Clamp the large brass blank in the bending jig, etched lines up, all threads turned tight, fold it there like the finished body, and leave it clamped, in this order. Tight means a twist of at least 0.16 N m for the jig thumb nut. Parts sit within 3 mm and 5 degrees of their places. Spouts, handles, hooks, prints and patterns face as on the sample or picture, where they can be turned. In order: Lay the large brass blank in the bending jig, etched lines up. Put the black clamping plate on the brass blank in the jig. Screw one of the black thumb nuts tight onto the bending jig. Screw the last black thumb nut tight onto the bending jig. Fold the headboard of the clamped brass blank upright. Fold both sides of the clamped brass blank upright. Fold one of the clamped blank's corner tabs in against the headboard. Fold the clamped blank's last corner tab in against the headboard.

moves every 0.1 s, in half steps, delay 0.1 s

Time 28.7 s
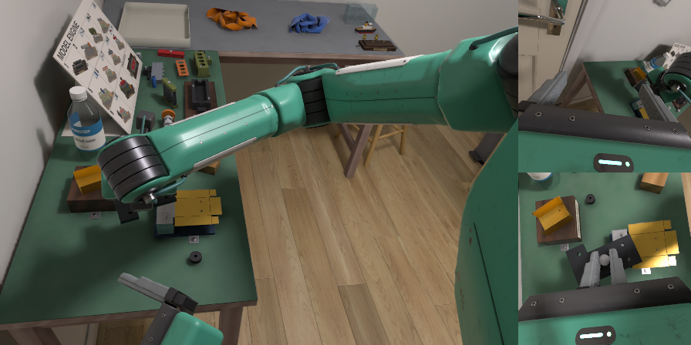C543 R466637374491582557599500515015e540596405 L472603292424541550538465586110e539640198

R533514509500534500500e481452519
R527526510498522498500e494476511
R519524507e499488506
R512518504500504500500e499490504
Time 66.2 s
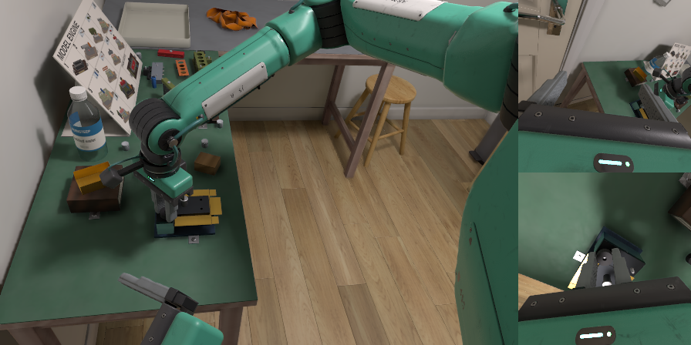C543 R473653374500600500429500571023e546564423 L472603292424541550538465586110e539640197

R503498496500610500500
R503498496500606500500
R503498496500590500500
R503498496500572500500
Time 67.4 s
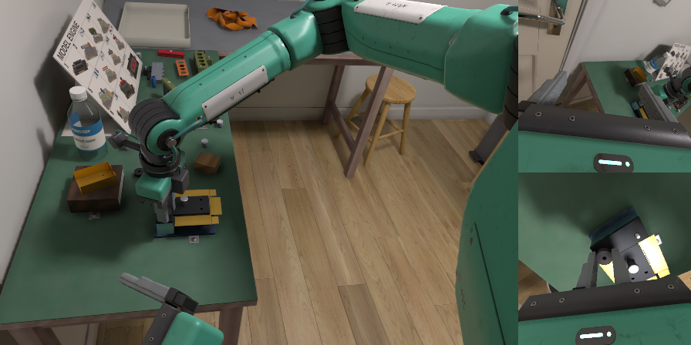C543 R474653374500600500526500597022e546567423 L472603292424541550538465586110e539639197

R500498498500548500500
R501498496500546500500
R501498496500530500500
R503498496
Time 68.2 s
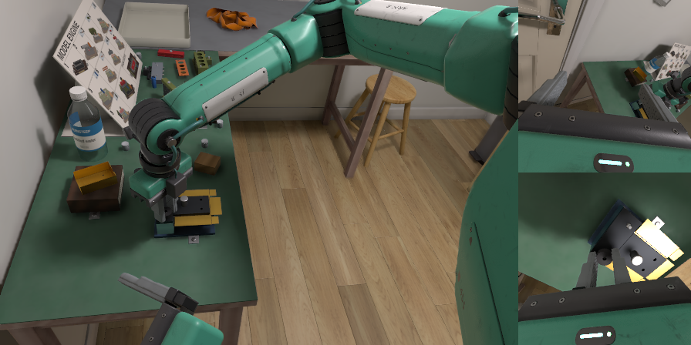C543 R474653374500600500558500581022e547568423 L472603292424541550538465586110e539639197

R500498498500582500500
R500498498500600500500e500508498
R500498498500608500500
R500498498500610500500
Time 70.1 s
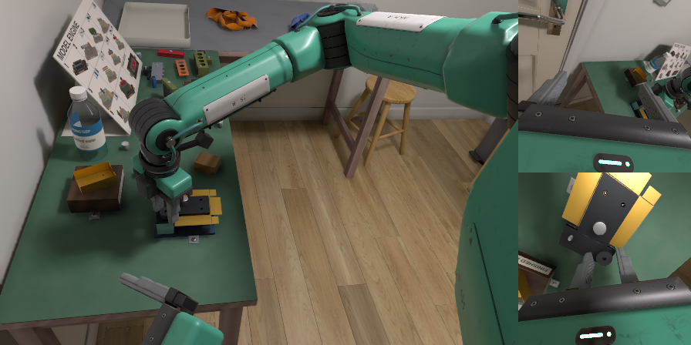C543 R474653374500600500577500436035e550574422 L472603292424541550538465586110e539640198

R500498498502418500500
R500496498502402500500e490484500
R501496496500394500500
R500496498500394500500
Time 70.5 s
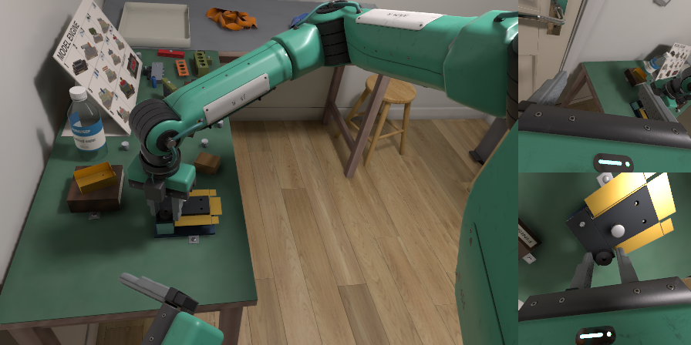C543 R474653374500600501599500489035e549572422 L472603292424541550538465586110e539640198

R502498498500394500500
R502498498500392500500
R500498498500392500500e490484500
R500498498500394500500
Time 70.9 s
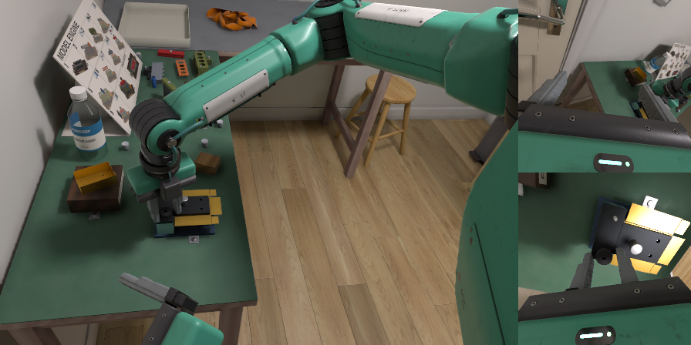C543 R474653374500600500576500564035e548570422 L472603292424541550538465586110e539639197

R500498498502394500500
R502496498502392500500
R502496498500392500500
R502498498500394498500e490486498
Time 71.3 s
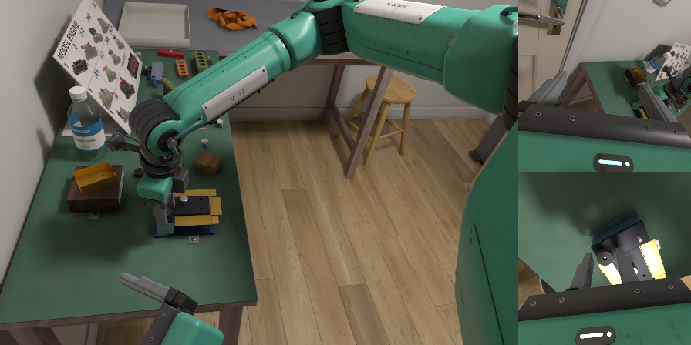C543 R474653374500600501506499600035e546567423 L472603292424541550538465586110e539640198

R500498498500394500500
R500498498500392500500
R502498498500392500500
R500496498500394500500e490486498
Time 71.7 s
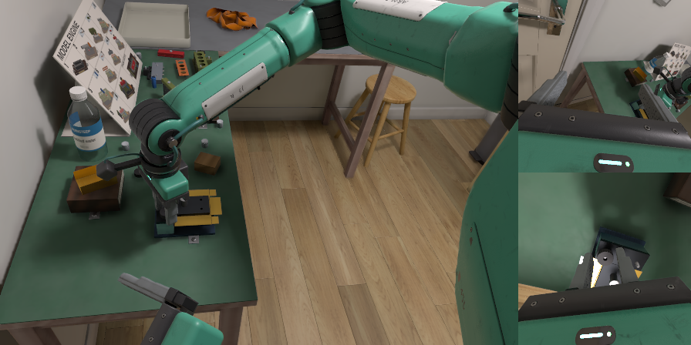C543 R474653374500600500431500573035e545564423 L472603292424541550538465586110e539639197

R500498498500394500500
R500498498502392500500
R502498498502392500500
R502498498500394498500
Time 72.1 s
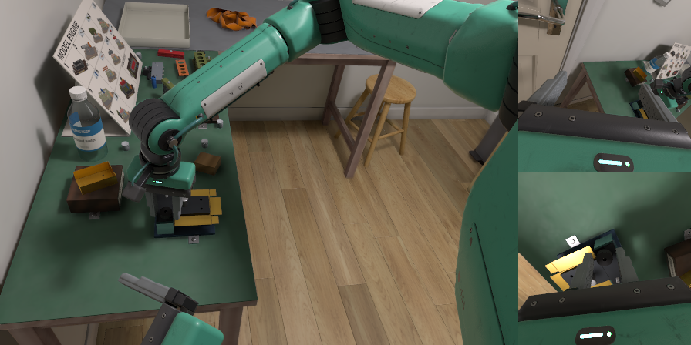C543 R473653374499600500400499500035e544562423 L472603292424541550538465586110e539639197

R502498498500394498500e490484498
R500498498500396500500
R500496498500410500500
R502496498500432500500
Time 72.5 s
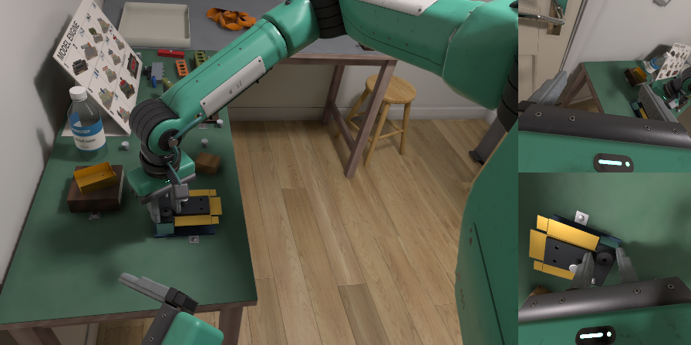C543 R474653374500600500430500428035e543559423 L472603292424541550538465586110e539640198

R502498498500462500500
hold
R500498498502498500500
hold
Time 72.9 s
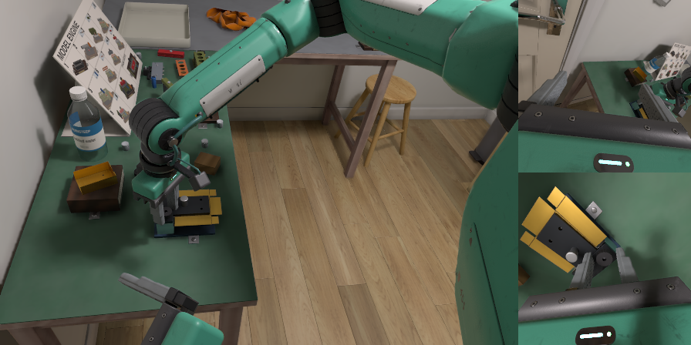C543 R474653374500600500457500410035e543558423 L472603292424541550538465586110e539640198

hold
R502498498500504500494
R502498498500512500500
R502498498500534500500
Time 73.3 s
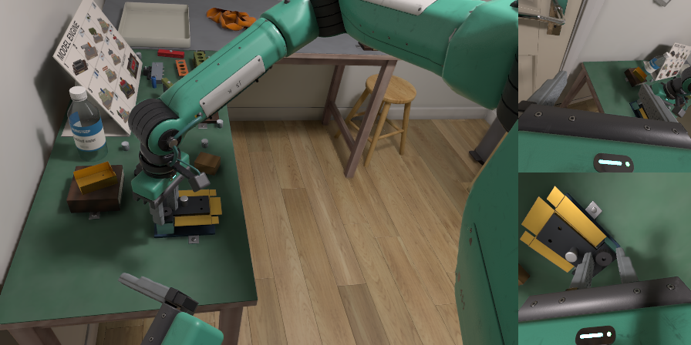C543 R474653374500600500456500410033e543558423 L472603292424541550538465586110e539640198

R502498498500556500494
R500498498500580500500
R500496498500598502494e498506498
R500496498500606502500
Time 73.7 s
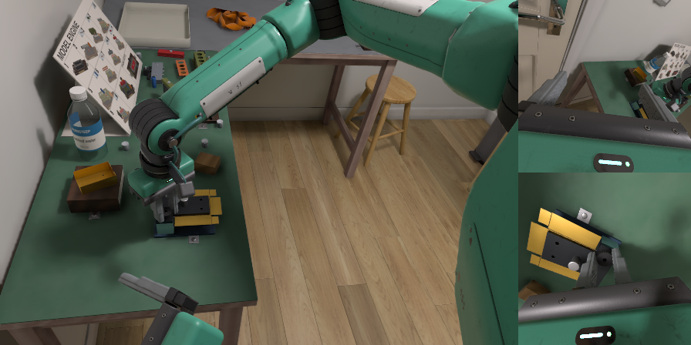C543 R474653374500600500424500435023e543560423 L472603292424541550538465586110e539640198

R500498498500608500500
R502498498500608500500
R502498498500608502500
R502498498500610502500e504506501
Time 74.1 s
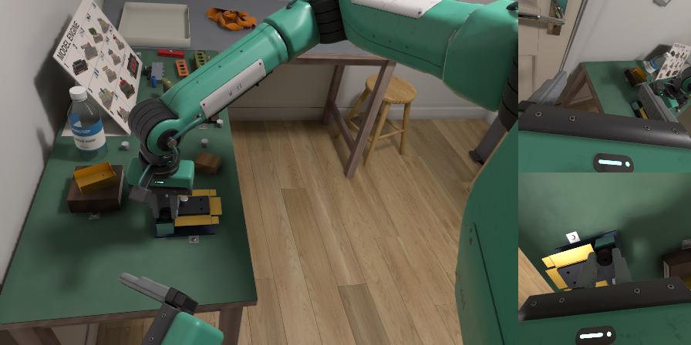C543 R474653374500600500400500508023e544562423 L472603292424541550538465586110e539640198

R502498498500608500500
R502498498500610500500
R503498496500610500500
R503498496500608500500
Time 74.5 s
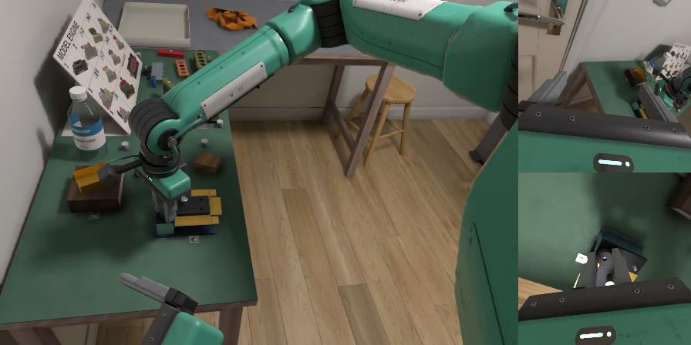C543 R473653374500600500437500578023e545564423 L472603292424541550538465586110e539640197

R503498496500606500500
R503498496500590500500e500508498
R503498496500570500500
R501498496500542500500
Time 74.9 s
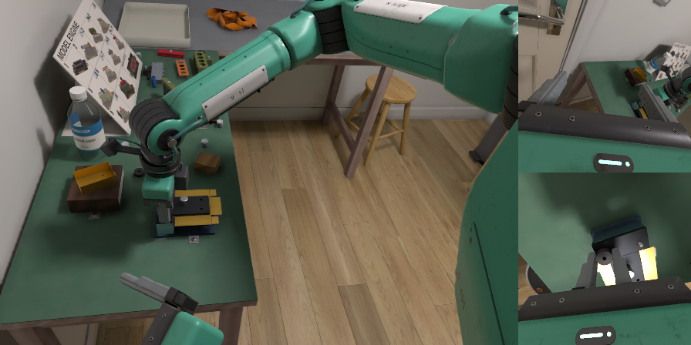C543 R474653374500600500507500600023e547566423 L472603292424541550538465586110e539640197

hold
R500498498500502500504
hold
hold
hold
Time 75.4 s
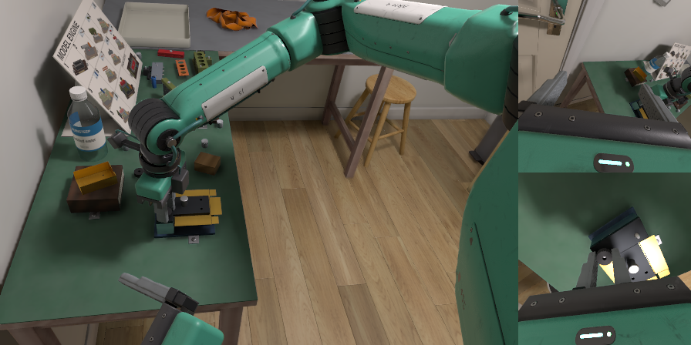C543 R474653374501600500525500597022e547567423 L472603292424541550538465586110e539640197

hold
R500498498500526502500
R500498498500556502500
R503498496500582500500
R503498496500598500500e500508498
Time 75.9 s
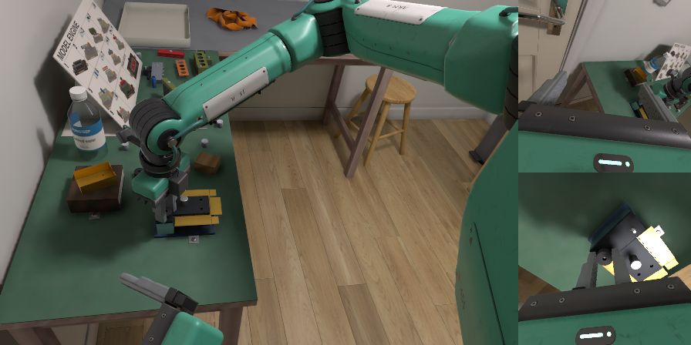C543 R474653374500600500550500587023e547568423 L472603292424541550538465586110e539640197

R501498496500604500500
R500498498500606500500
R500498498500608500500
R500498498500608500500
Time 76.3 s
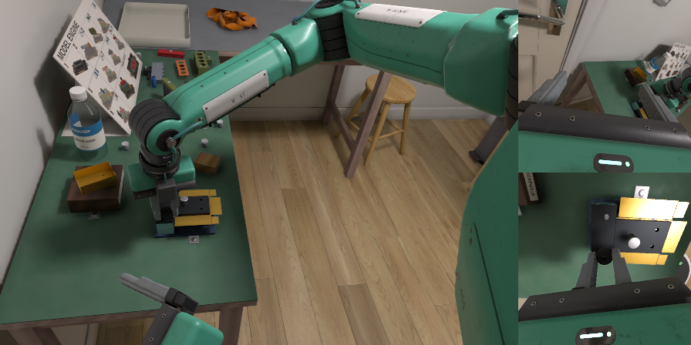C543 R474653374500600500596500527022e548570422 L472603292424541550538465586110e539640198

R502498498500606500500e502508498
R502498498500604500504
R502498498500590500500
R502498498500570500500
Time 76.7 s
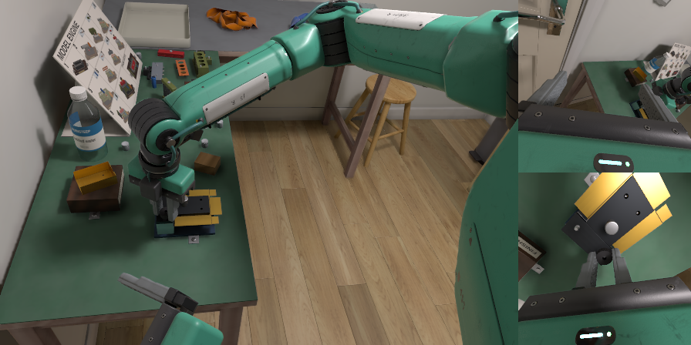C543 R473653374500600500589500454023e549573422 L472603292424541550538465586110e539640198

R502498498500540500500
hold
hold
R502498498502496500513
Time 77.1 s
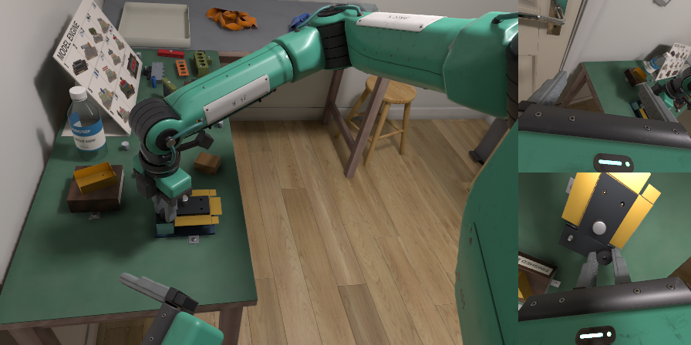C543 R473653374500600500575500434022e550574422 L472603292424541550538465586110e539640198

R502498498502488500500
R502498498500468500500
R502498498500444500500
R500496498500420500500
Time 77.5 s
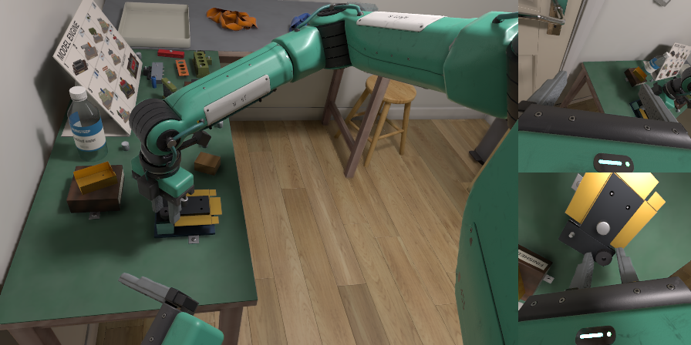C543 R474653374500600500585500448035e550574422 L472603292424541550538465586110e539640197

R500496498500402500500e488484500
R500498498500394500500
R502498498502392500500
R502498498502392500500
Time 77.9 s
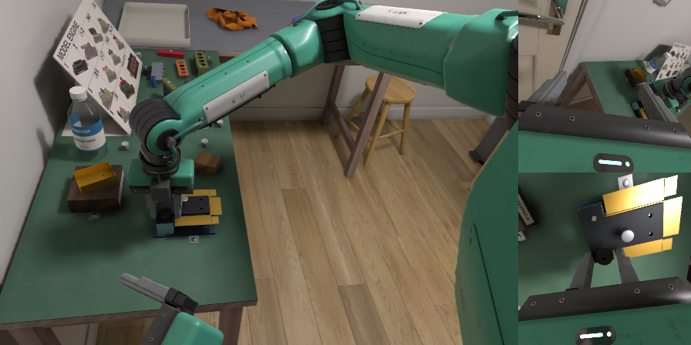C543 R474653374500600500598500519035e548571422 L472603292424541550538465586110e539640198

R502498498500394498500
R500496498500394498500e492484501
R500496498500392500500
R500498498500392500500
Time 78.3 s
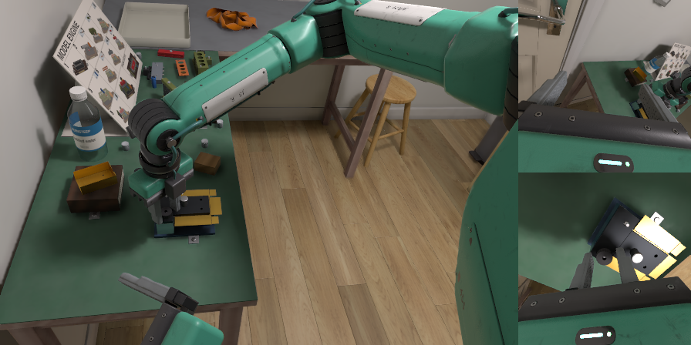C543 R474653374500600500554499584035e547568422 L472603292424541550538465586110e539640198

R502498498500394500500
R500496498500394500500e492484501
R502498498500392500500
R500498498500392500500
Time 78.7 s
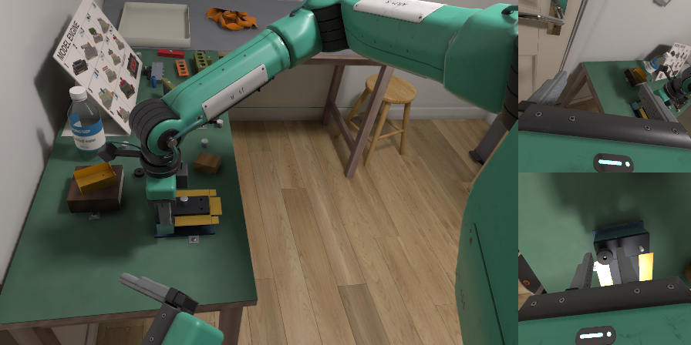C543 R474653374500600500476500597035e546566423 L472603292424541550538465586110e539640197

R500498498500394500500
R500498498500394500500e490486498
R502498498500392500500
R502496498500392500500
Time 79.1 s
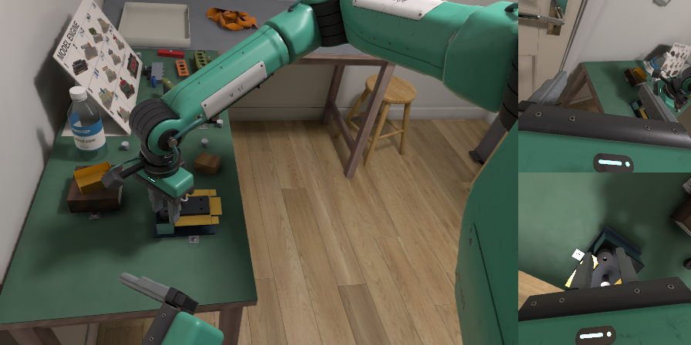C543 R474653374500600500413500549035e545563423 L472603292424541550538465586110e539640198

R500496498500394500500
R502498498502394500500
R502498498502392500500e488488496
R500498498500392500500
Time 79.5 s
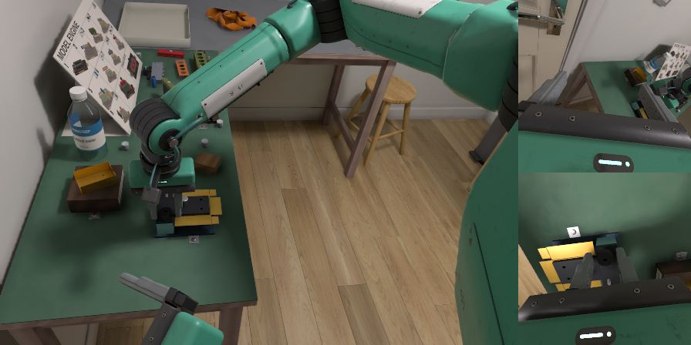C543 R474653374500600500404500470035e544561423 L472603292424541550538465586110e539640198

R500498498500396498500
R502498498500412498500
R502496498500432500500
R502498498500462500500
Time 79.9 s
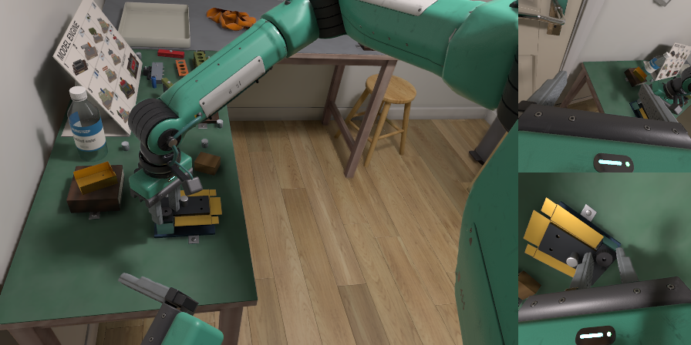C543 R474653374500600500447500415035e543559423 L472603292424541550538465586110e539640197

hold
R500498498502498500500
hold
hold
